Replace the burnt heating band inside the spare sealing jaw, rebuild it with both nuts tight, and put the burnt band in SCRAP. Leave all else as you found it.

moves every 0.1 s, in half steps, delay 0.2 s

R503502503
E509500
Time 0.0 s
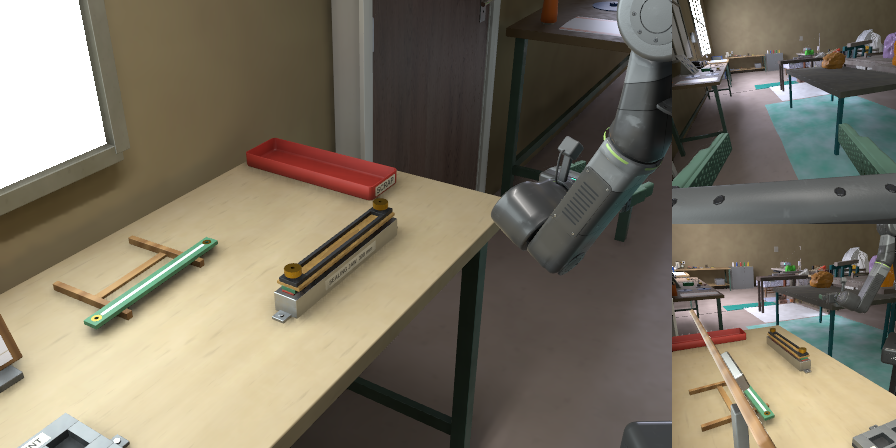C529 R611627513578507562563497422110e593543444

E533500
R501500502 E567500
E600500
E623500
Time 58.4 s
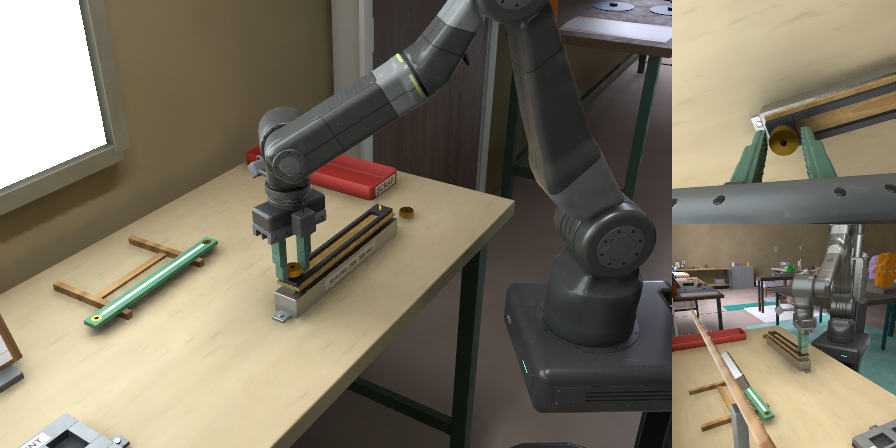C529 R479657493499600500581501559034e553542486

R503498500500612500500
R503500500500612500500
R500500500500610500500
R503498500500610500500
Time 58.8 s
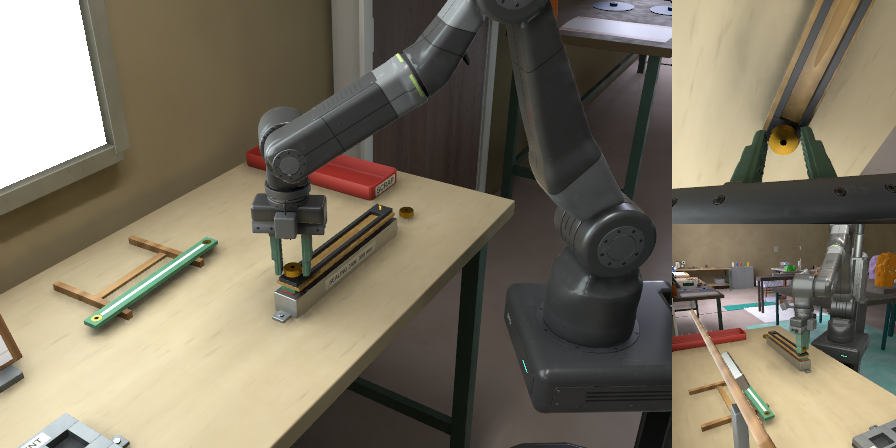C529 R479657493500600500598500479034e553542486

R503498500498612501500
R503498500498612501500
R501498502500612500500
R501498502500612500500
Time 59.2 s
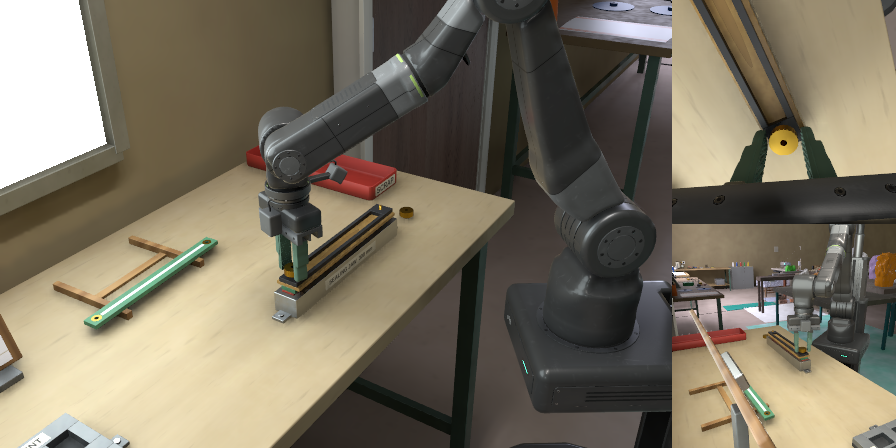C529 R479657493499600500550500413034e553542486

R502500499500610500500
R502500499500610500500
R503498500498612501500
R503498500498612501500
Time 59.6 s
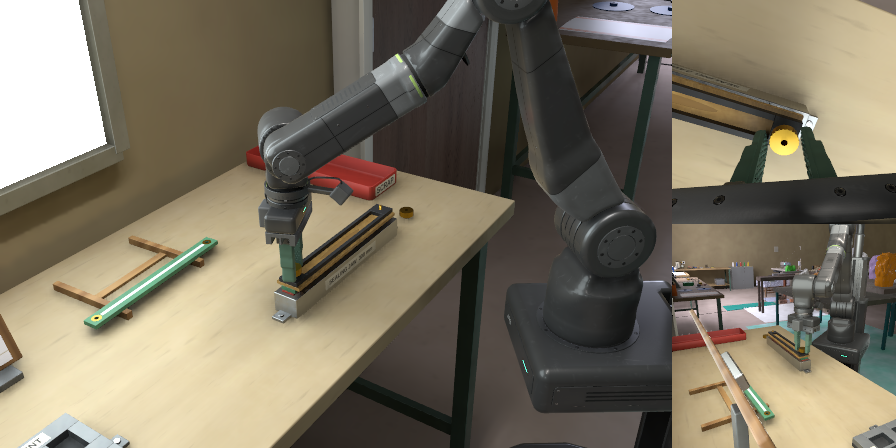C529 R479657493500600500470500405034e553542486

R503498500500612500500
R502500499500612500500
R501498502500612500500
R501498502498610501500
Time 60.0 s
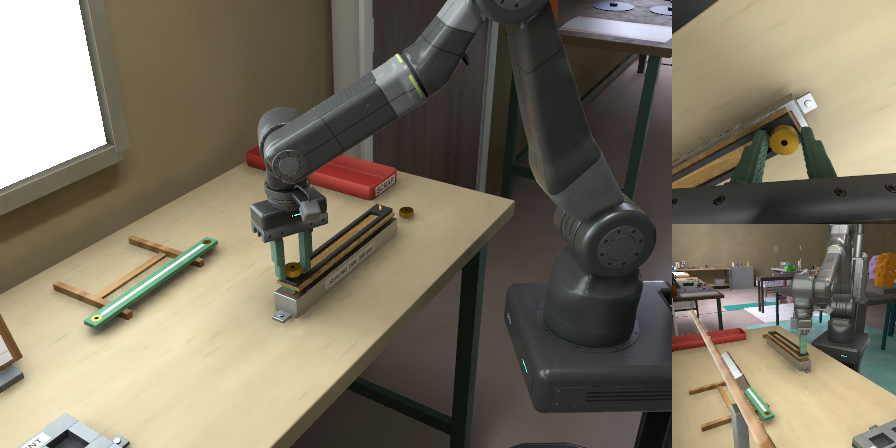C529 R479657493500600500409500459034e553542486

R503498500498610501500
R503498500500612500500
R503498500500606500466
R502500499500572500500
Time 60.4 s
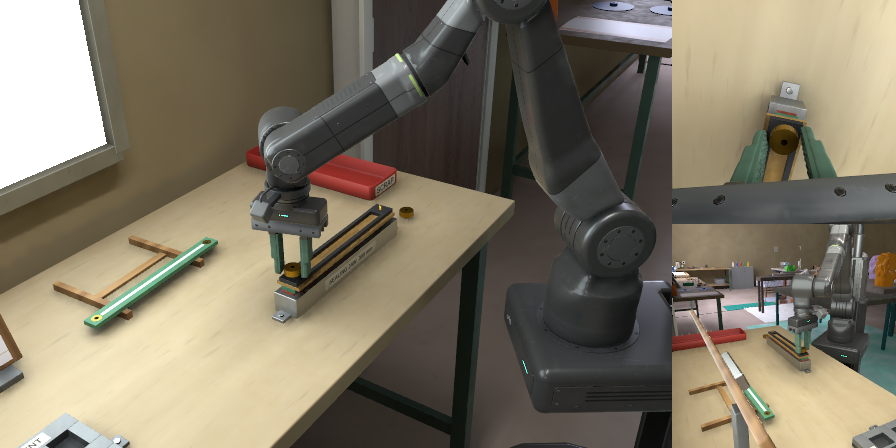C529 R479657493500600500408500540034e553542486

R502500499500536500500
hold
hold
hold
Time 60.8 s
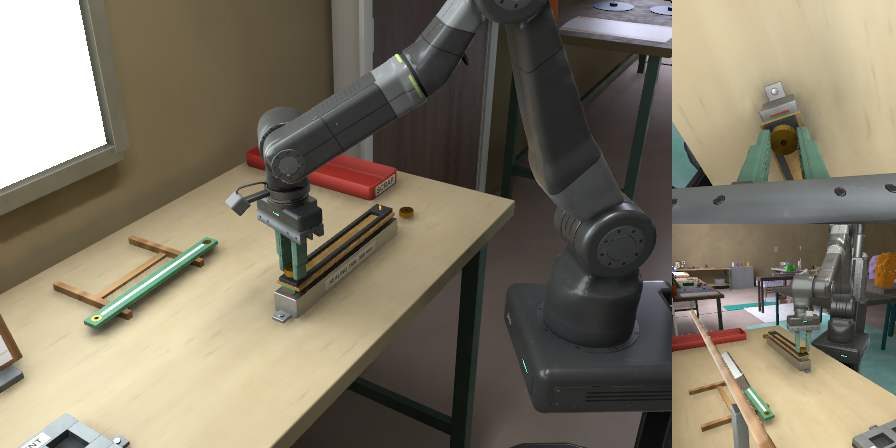C529 R479657493500600500435500576025e553543486

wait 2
R503498500500454500500
R503498500500408500500
R503498500500390500500
R503498500500390500500
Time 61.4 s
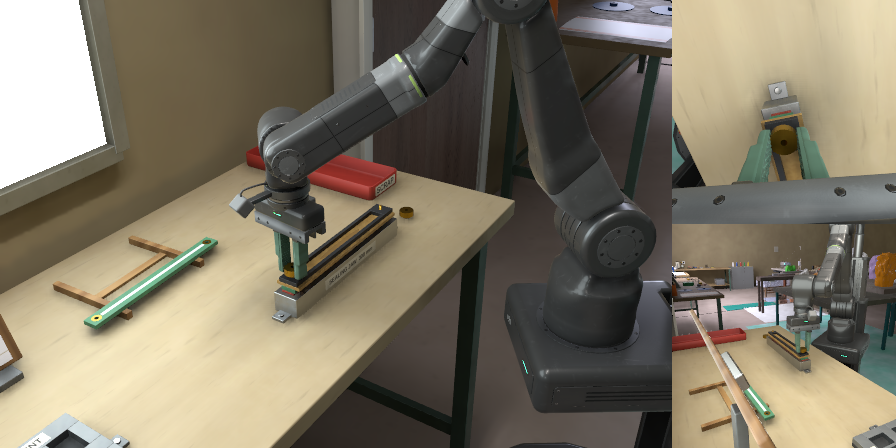C529 R479657493500600500419500559025e553542486

R503498500500388500500
R503498500500388500500
R503498500500388500500
R503498500500388500500
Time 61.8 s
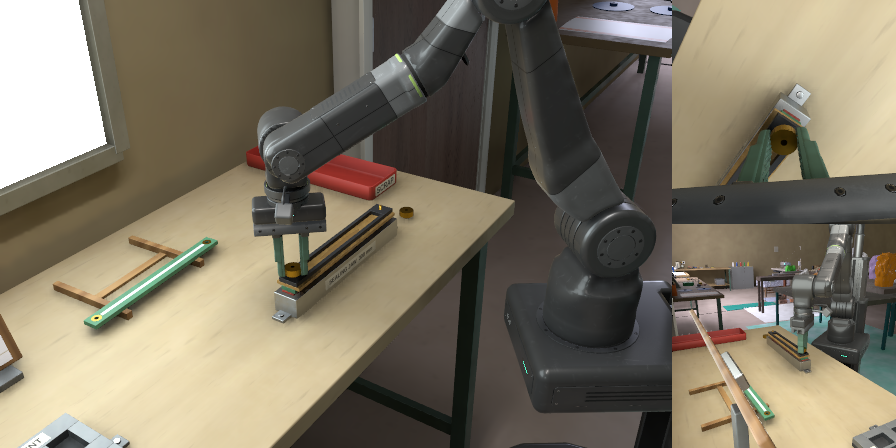C529 R479657493500600500402500480025e553542486

R503498500500388500500
R503498500500390500500
R503498500500390500500
R503498500500388500500
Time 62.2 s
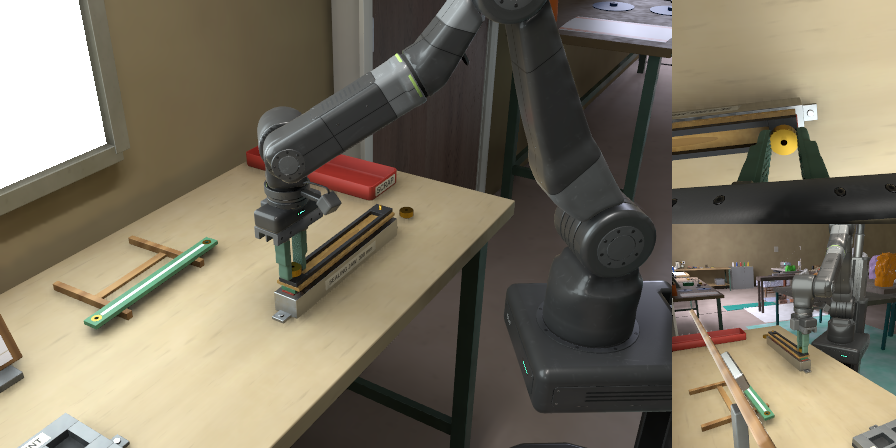C529 R479657493500600500449500414025e553542486

R503498500500388500500
R503498500500388500500
R503498500500388500500
R503498500500388500500
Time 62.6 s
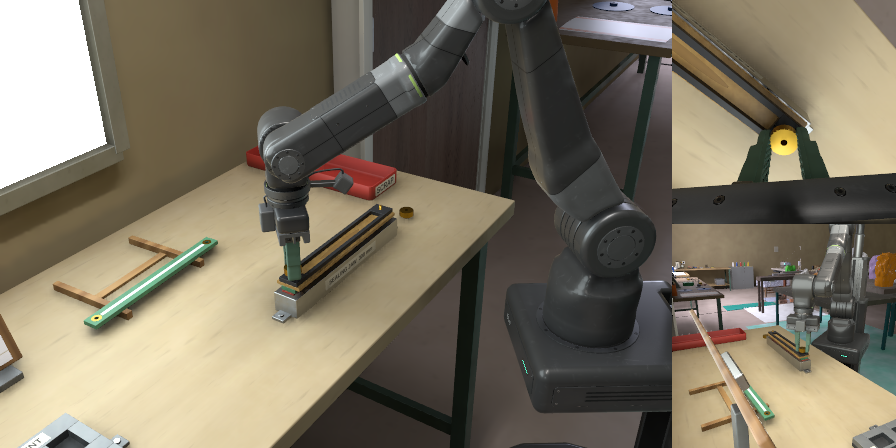C529 R479657493500600500529500404025e553542486

R503498500500388500500
R503498500500388500500
R503498500500388500500
R503498500500390500500
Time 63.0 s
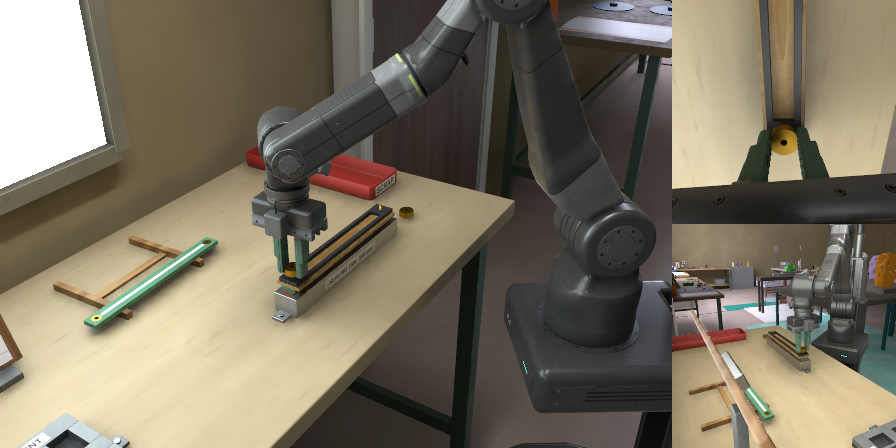C529 R479657493500600500591500458025e553542486

R503498500500390500500
R503498500500388500500
R503498500500388500500
R503498500500388500500
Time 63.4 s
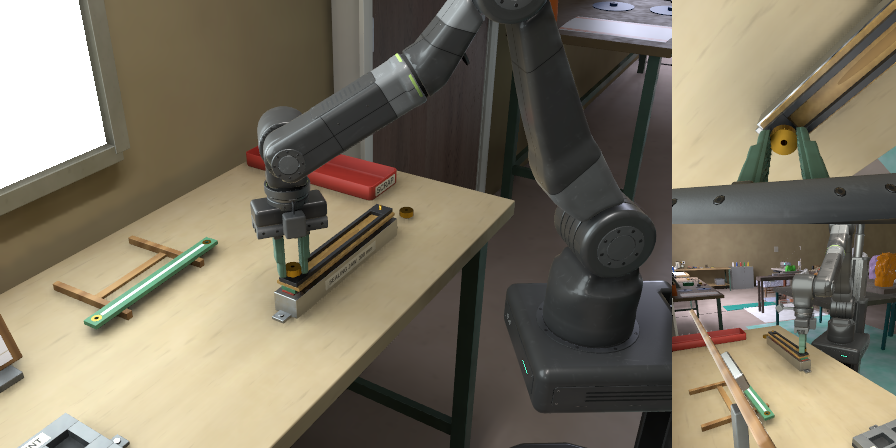C529 R479657493500600500592500539025e553542486

R503498500500388500500
R503498500500394500510
R503498500500428500509
R503498500500464500500
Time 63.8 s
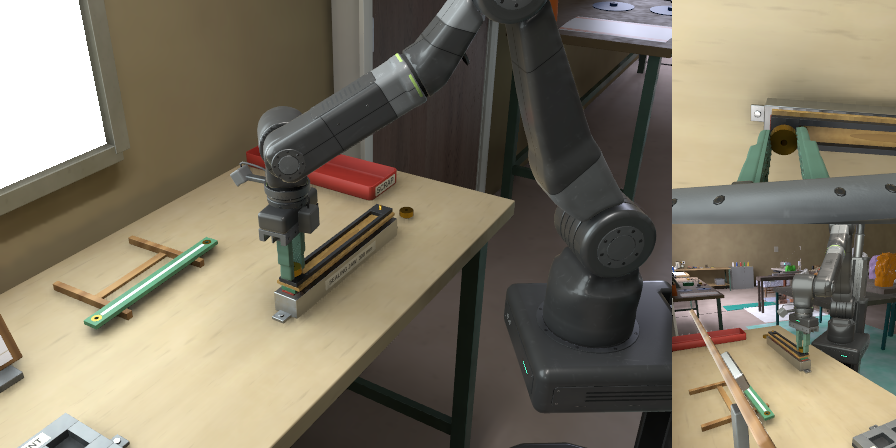C529 R479657493500600500533500594025e553542486

hold
hold
R500500500500500500500
hold
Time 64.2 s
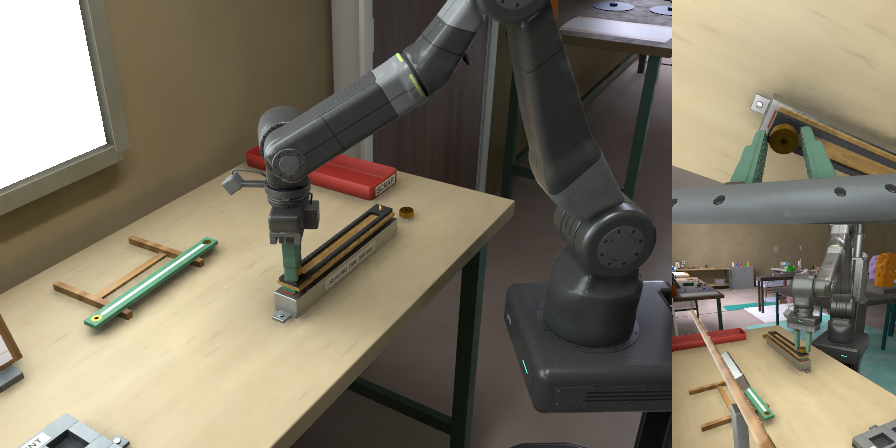C529 R480657493500600500509500600034e553542486

hold
hold
R503498500501546502500
R503498500501592502500
R503498500498610501500
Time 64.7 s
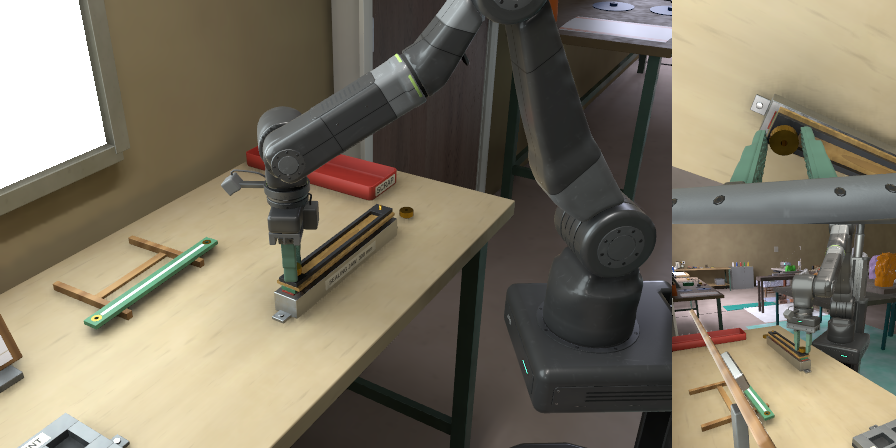C529 R479657493500600500508500600034e553543486

R501498502498612501500
R501498502500612500500
R502498499500612500500
R502500499500612500500
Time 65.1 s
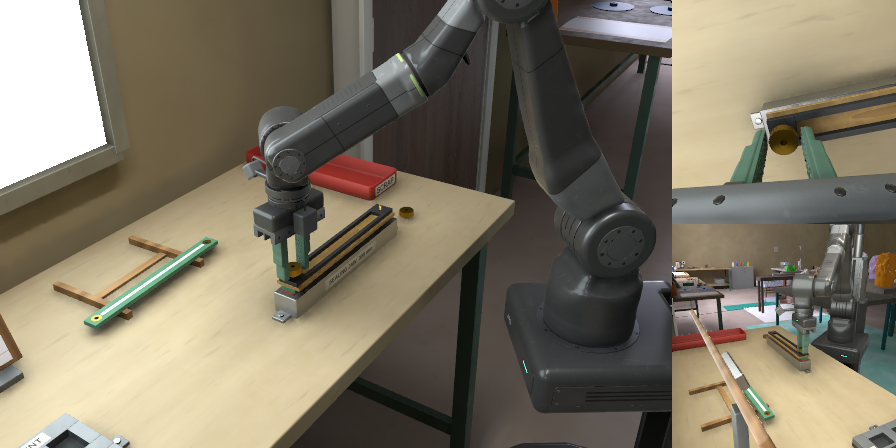C529 R479657493499600500574500567034e553542486

R503500500500612500500
R503498500500610500500
R503498500498610501500
R503498500498612501500
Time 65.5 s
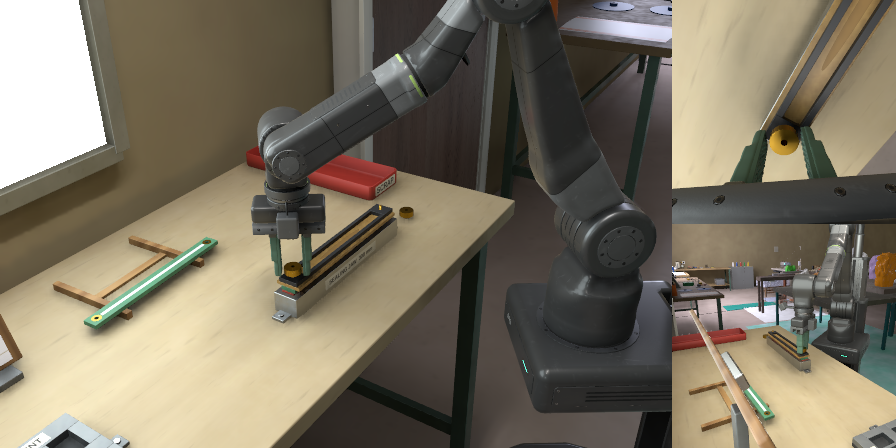C529 R479657493500600500599500489034e553542486

R501498502500612500500
R501498502500612500500
R502500499500612500500
R503500500500612500500
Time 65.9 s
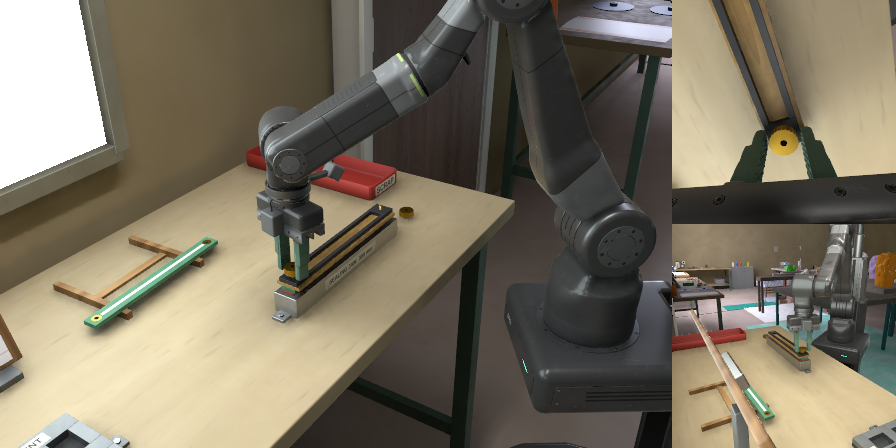C529 R479657493500600500559500419034e553542486

R503498500500610500500
R503498500498610501500
R502498499498612501500
R503498500500612500500
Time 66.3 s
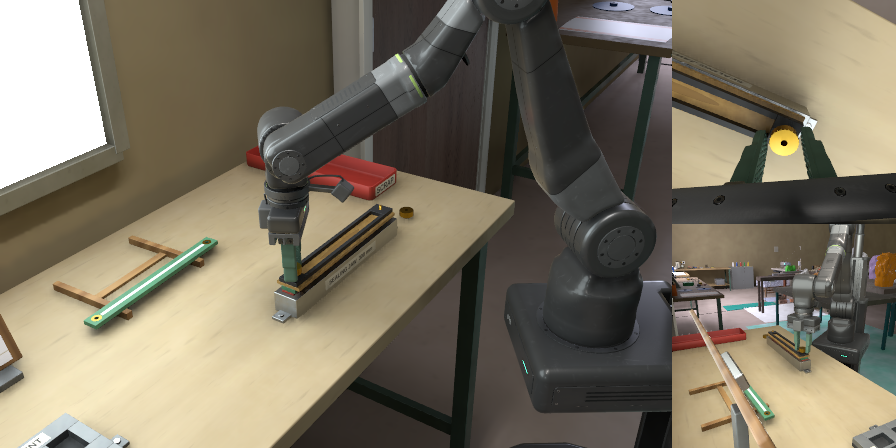C529 R479657493500600501480501402034e553542486

R501498502500612500500
R501500502498612501500
R503500500498612501500
R502498499500610500500
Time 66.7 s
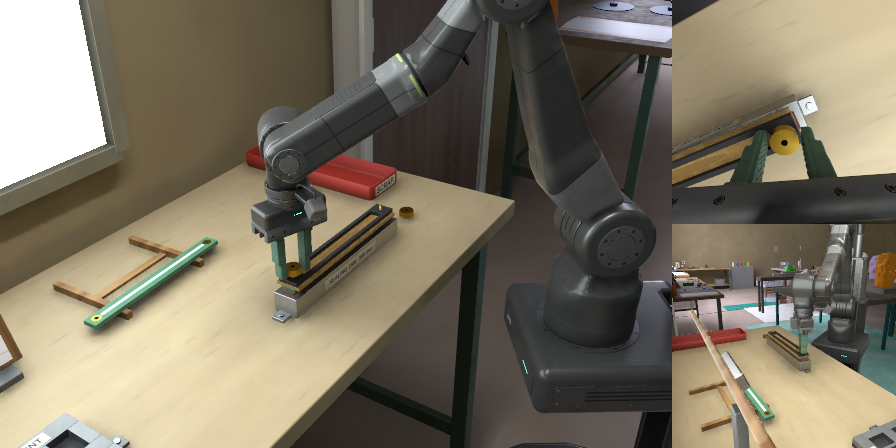C529 R479657493500600500414500450034e553542486

R502498499500610500500
R503498500500612500500
R503498500500606500466
R501498502500572500500
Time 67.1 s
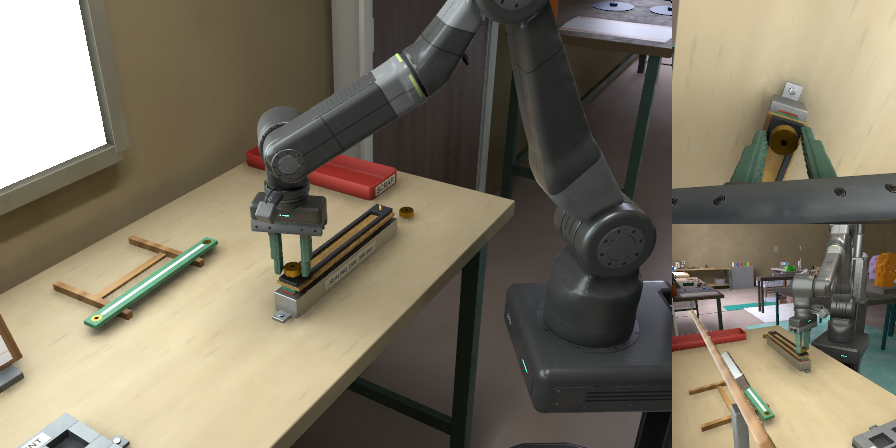C529 R479657493500600500405500530034e553542486

R503500500500536500500
hold
hold
hold
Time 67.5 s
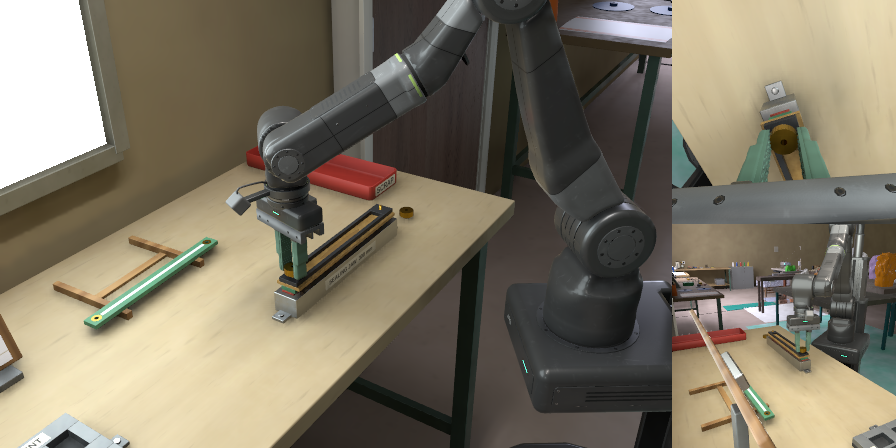C529 R479657493500600500435500576026e553542486

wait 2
R502498499501454502500
R502498499501408502500
R502498499500390500500
R502498499500388500500
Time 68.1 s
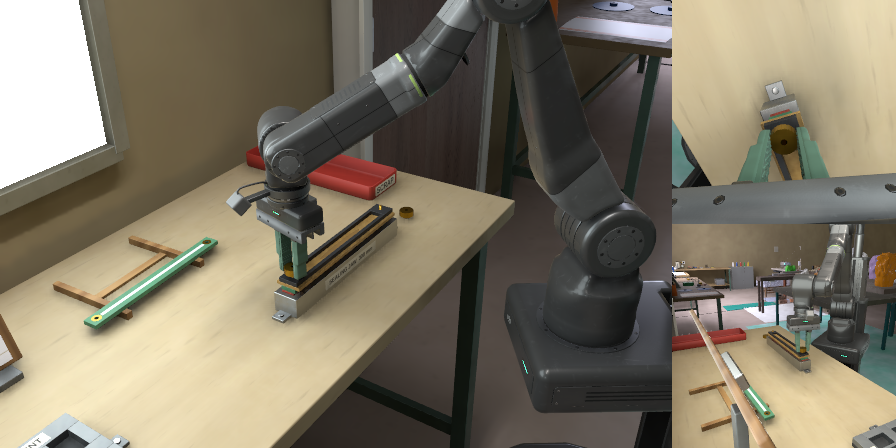C529 R479657493500600500426500567025e553542486

R502498499500388500500
R503498500500388500500
R503498500500388500500
R503498500500388500500
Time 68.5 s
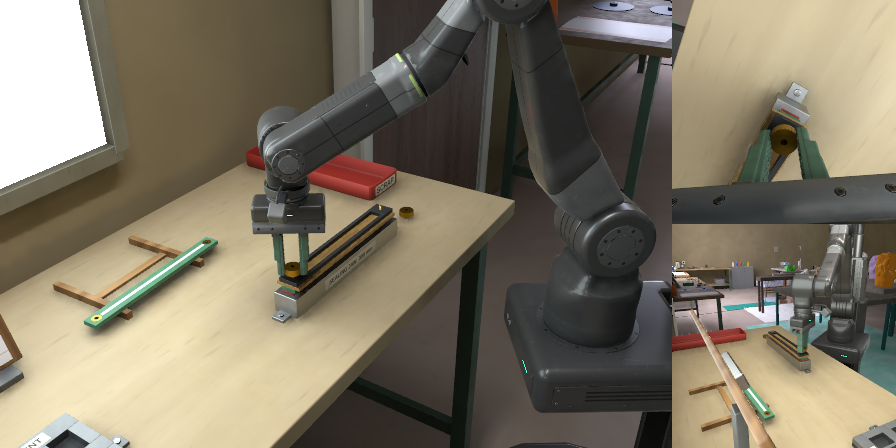C529 R479657493500600500400500491025e553542486

R503498500500388500500
R503498500500390500500
R503498500500390500500
R503498500500388500500
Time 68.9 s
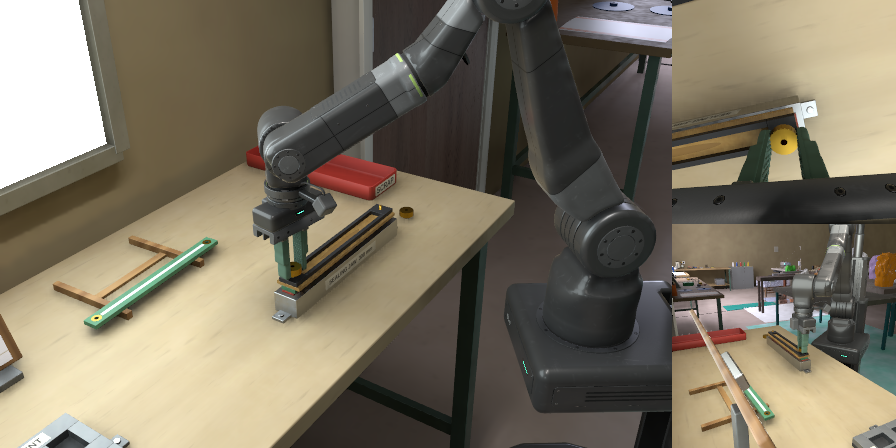C529 R479657493500600500440500420025e553542486

R503498500500388500500
R503498500500388500500
R503498500500388500500
R503498500500388500500
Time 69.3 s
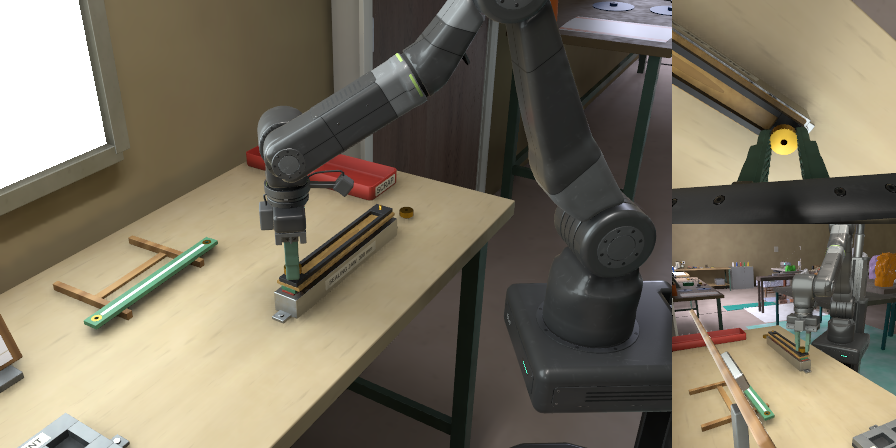C529 R479657493500600500519500402025e553542486

R503498500500388500500
R503498500500390500500
R503498500501390502500
R503498500501388502500
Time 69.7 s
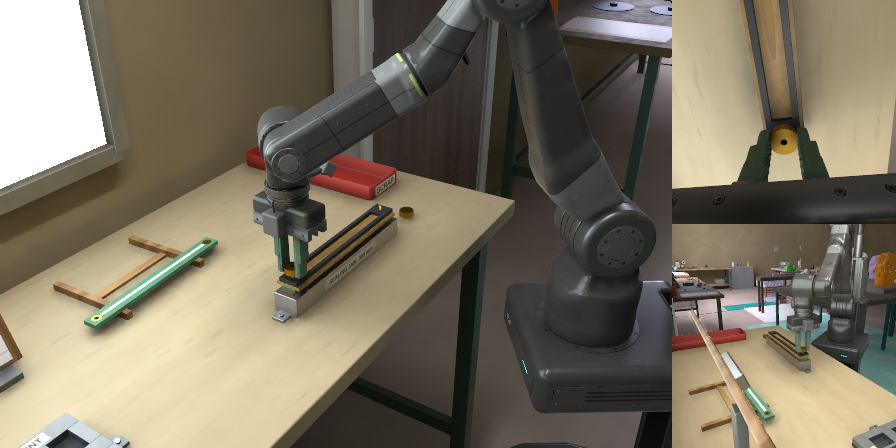C529 R479657493500600500586500449025e553542486

R503498500500388500500
R501498502500388500500
R501498502501388502500
R501498502501388502500
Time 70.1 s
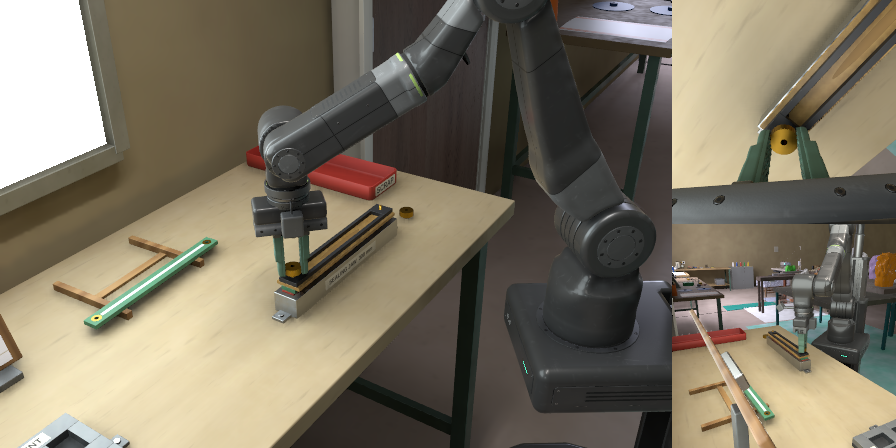C529 R479657493500600500596500529025e553542486

R501498502501388502500
R501498502501396502510
R501498502501428502509
R501498502501464502500
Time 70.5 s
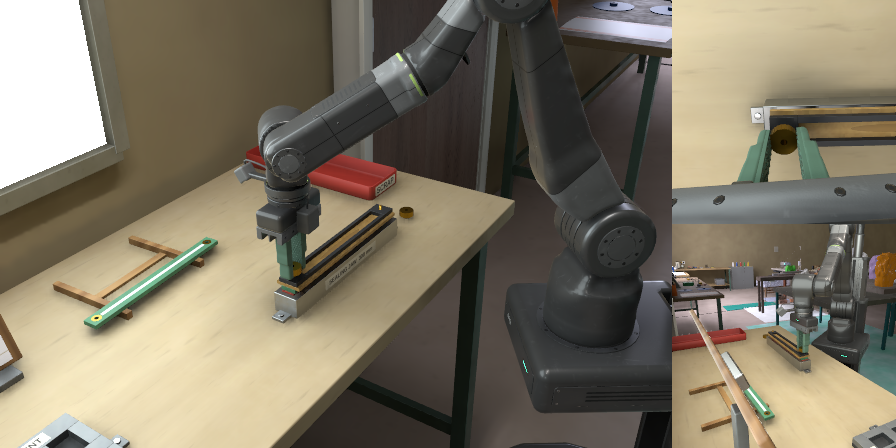C529 R479657493500600500542500591025e553542486

R503498500500486500500
hold
R502500499
hold
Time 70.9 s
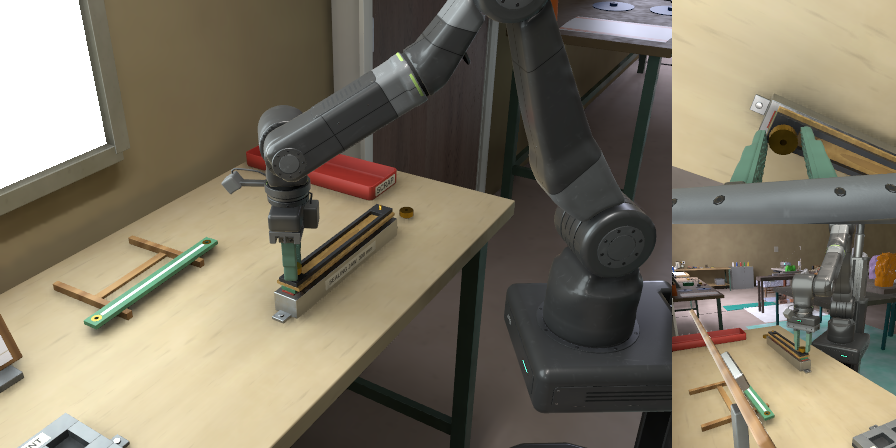C529 R479657493500600500508500600034e553542486

hold
hold
R501498502501544502500
R501498502501586502500
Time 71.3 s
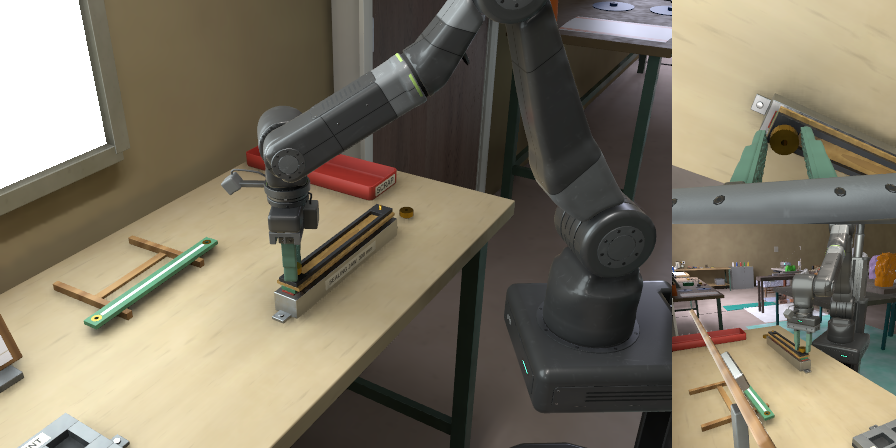C529 R479657493500600500508500600034e553542486

R503498500500602500500
R503498500498602501500
R503500500498604501500
R503498500500604500500
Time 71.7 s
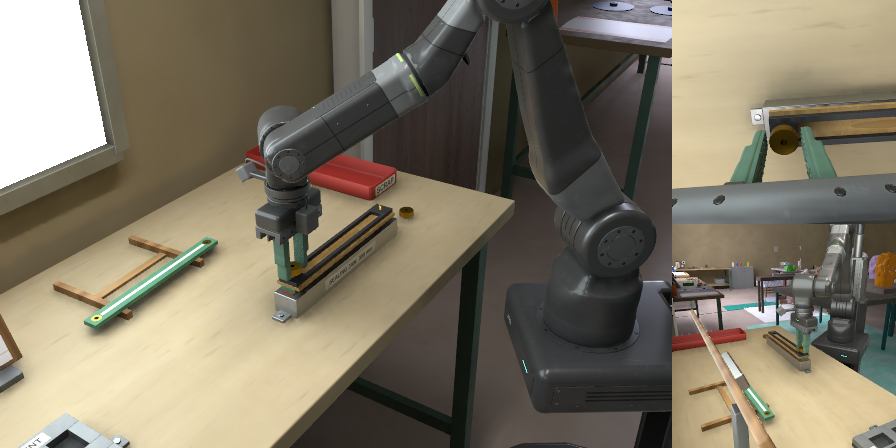C529 R479657493500600500563500577034e553542486

R503498500500602500500
R502498499500602500500
R500500500500602500500
R501500502500602500500
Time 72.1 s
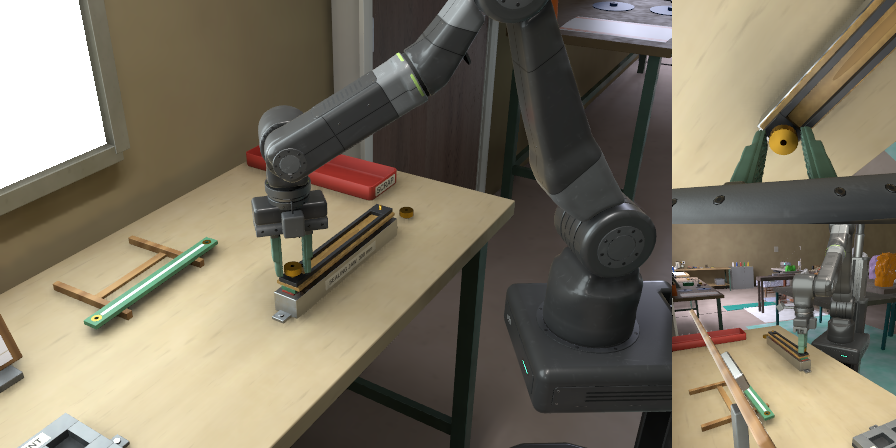C529 R480657493500600500599500511034e554542486

R503498500500604500500
R503498500498604501500
R503498500498602501500
R503498500500602500500
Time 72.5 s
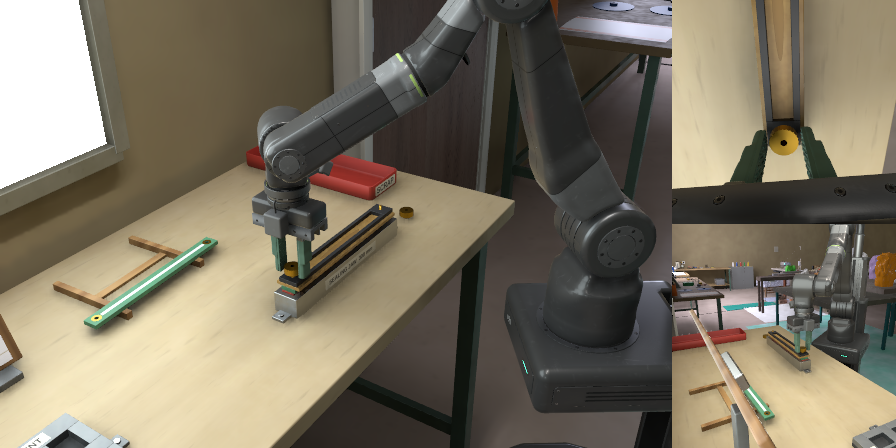C529 R479657493500600500579500439034e553542486

R502498499500604500500
R500500500500604500500
R501500502500602500500
R503498500500602500500
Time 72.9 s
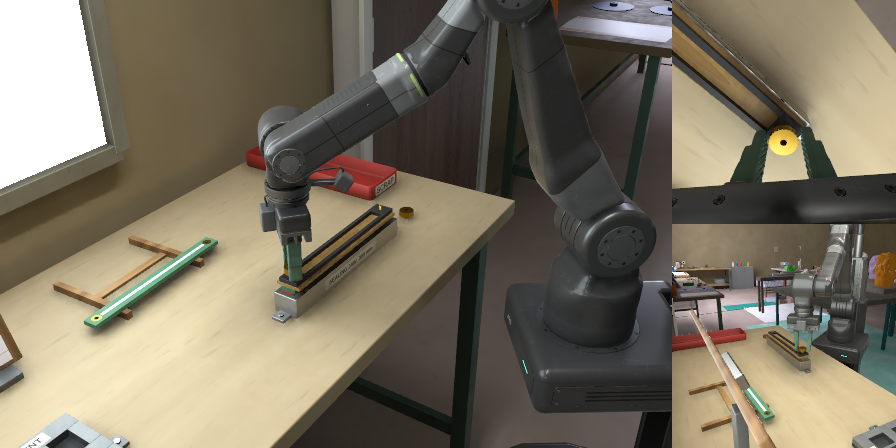C529 R479657493500600500514500401034e553542486

R503498500498604501500
R503498500498598501466
R503498500500566500500
R502498499500534500500
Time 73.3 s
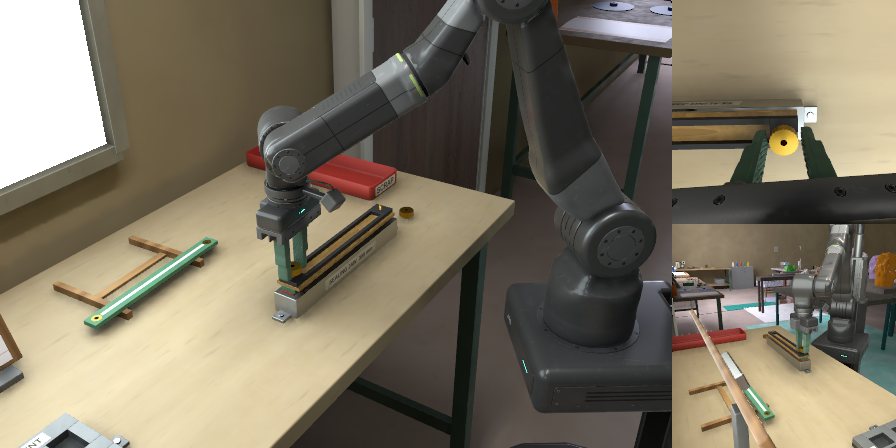C529 R479657493500600500441500419034e553542486

hold
hold
hold
hold
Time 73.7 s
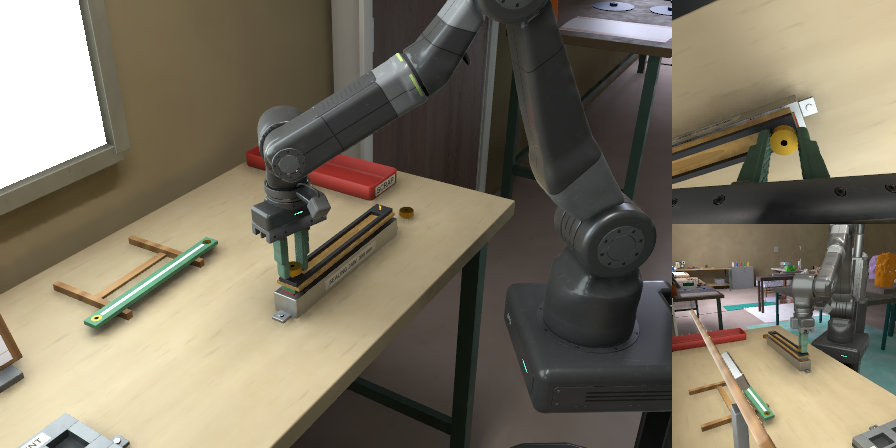C529 R479657493500600500424500435026e553542486

hold
R501500502500458500500
R501500502500416500500
R501500502500402500500
R501500502500400500500
R501500502500400500500
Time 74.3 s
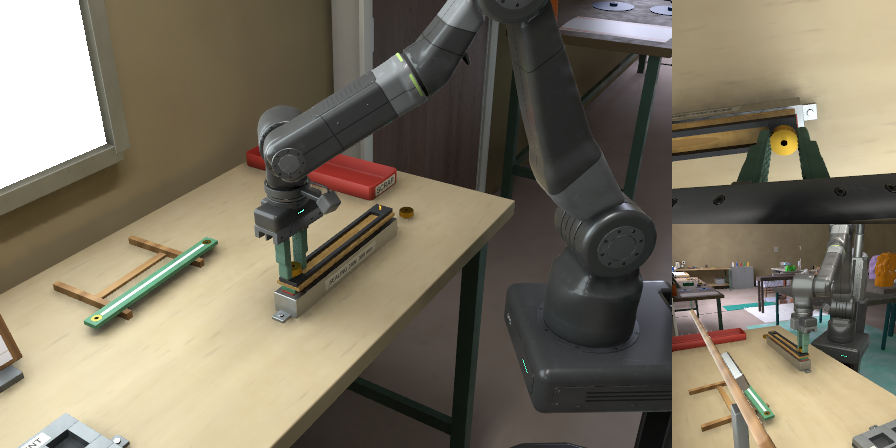C529 R479657493500600500447500415026e553542486

R501500502500400500500
R502500499500400500500
R502500499500398500500
R502500499500398500500
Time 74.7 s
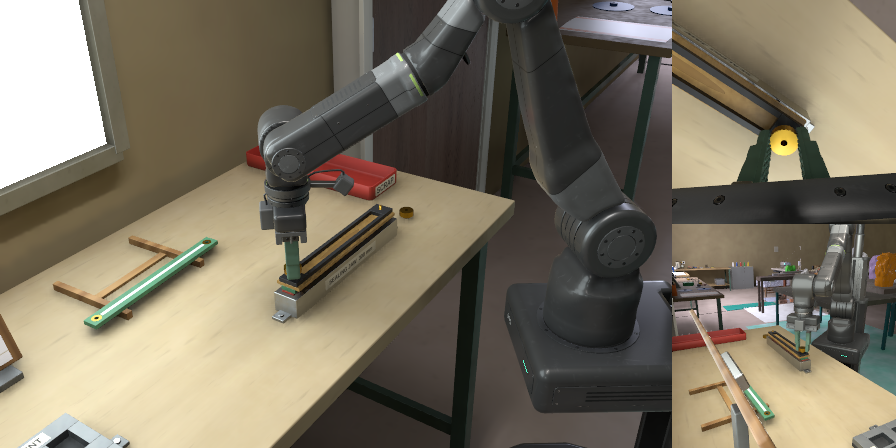C529 R479657493500600500518500402026e553542486

R503500500500400500500
R503500500500400500500
R503500500500400500500
R502500499500398500500
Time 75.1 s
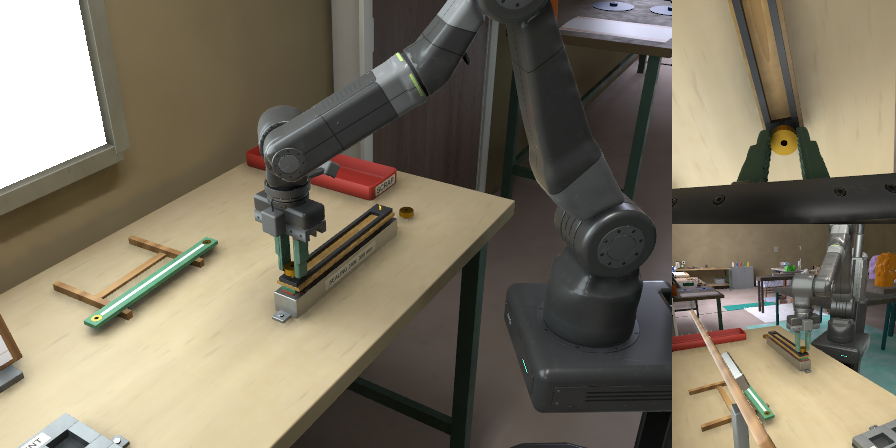C529 R479657493500600500581500441026e553542486

R502500499500398500500
R502500499500400500500
R503500500500400500500
R503500500500400500500
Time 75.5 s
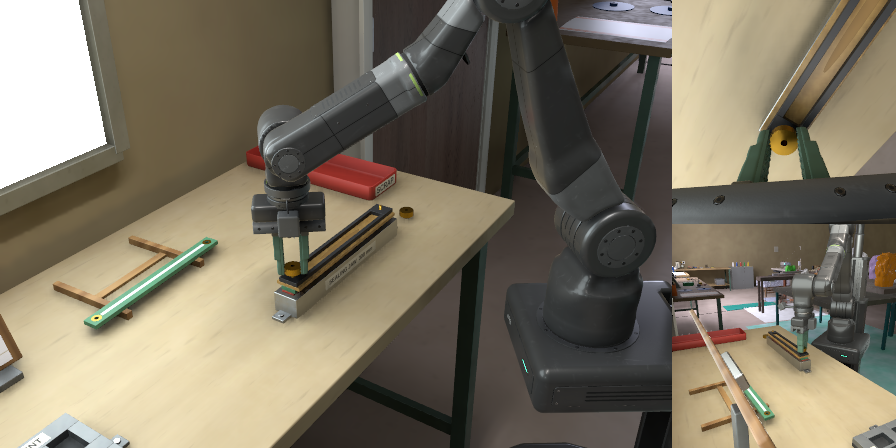C529 R479656493500600500599500513026e553542486

R503498500500400500500
R503500500500398500500
R503498500501402502500
R503498500501424502500
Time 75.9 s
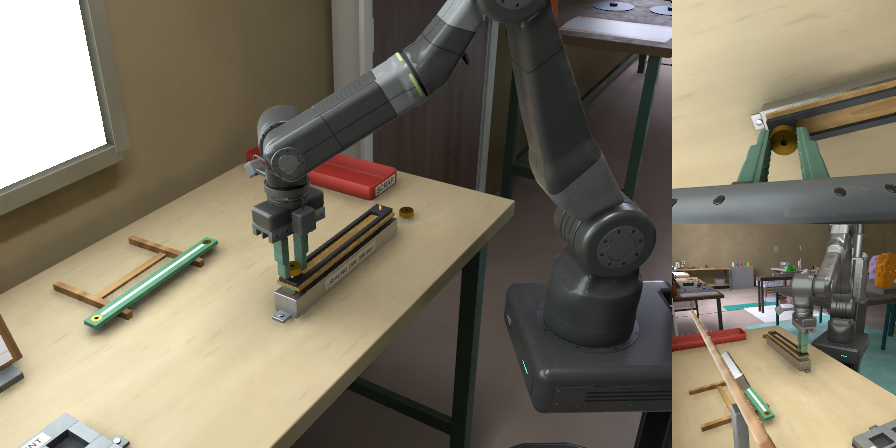C529 R479656493500600500564500577026e553542486

R503496500500450500500
R503494500500476500500
R503494500
hold
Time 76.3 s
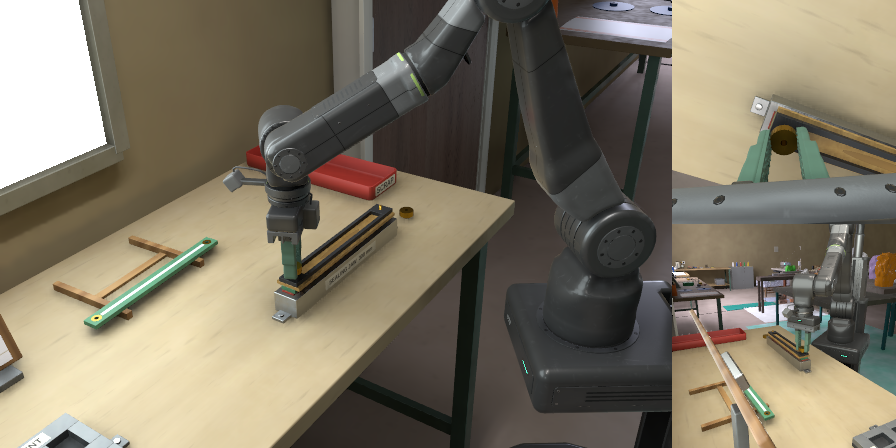C529 R479656493500600500512500599025e554542486

hold
R503492500
R502486499500504500500
R496480493500530500500
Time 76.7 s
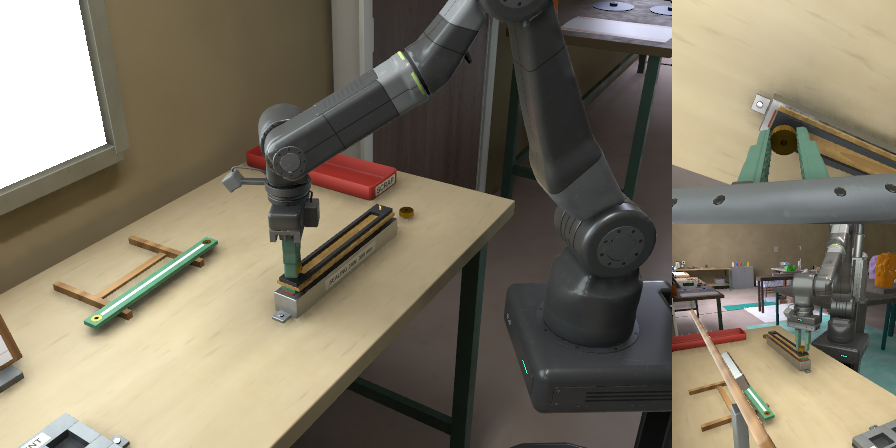C529 R479656493499600500509500600025e554542486

R487478482500558500500
R472484458500578500500
R460496437500588500500
R454506431500590500500
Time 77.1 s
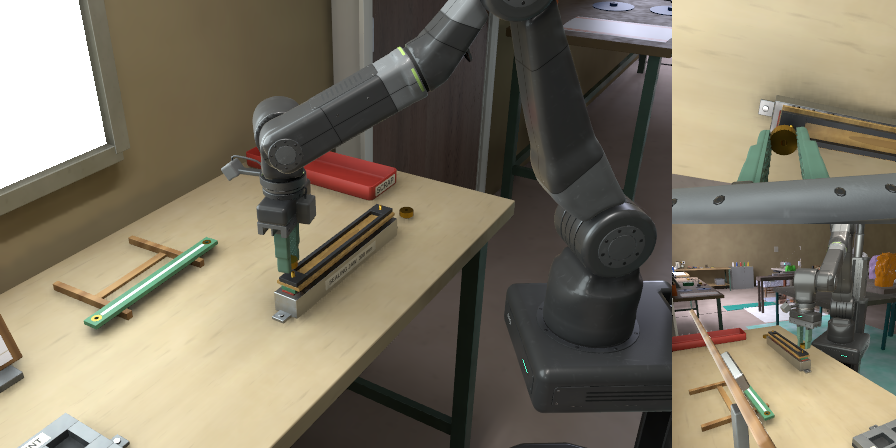C529 R477652490500600500538500593025e555542485

R459514440498592501500
R470526455498594501500
R481540469498594501500
R490552482498592501500
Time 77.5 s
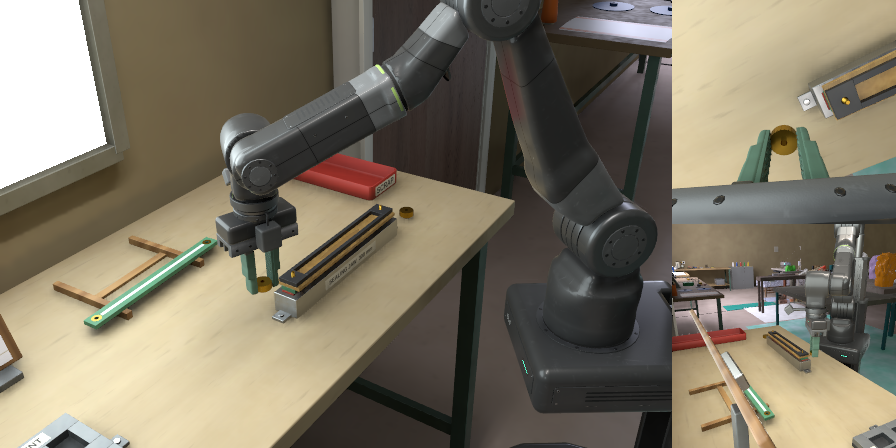C529 R468654477500600501588500548025e548546479

R496560493500588500500
R500556500500576500500
R501544502498560501500
R501530502498534501500
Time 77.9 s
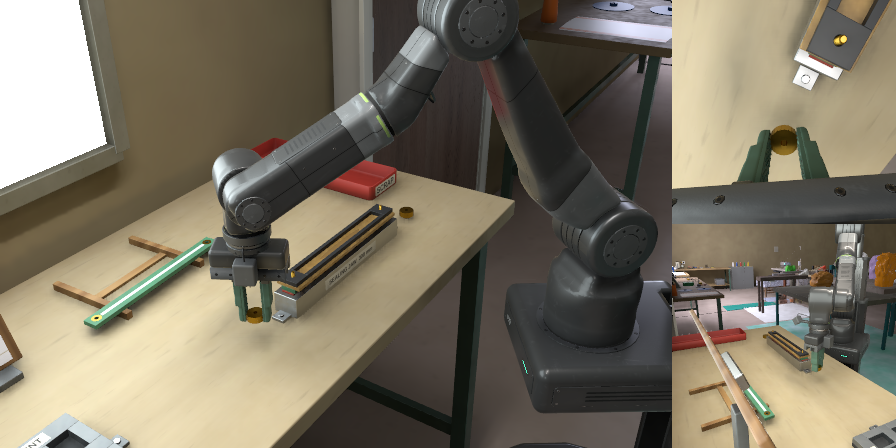C529 R466666473500600500599500483025e541551476

R503522500500512500519
R503512500
hold
R501498502
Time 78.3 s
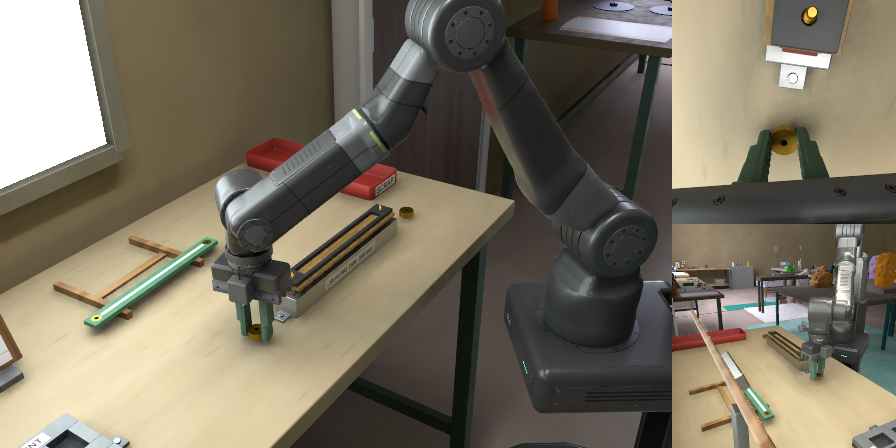C529 R466673473500600500593500462025e537554475

hold
hold
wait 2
R503484500
R503464500498506501500
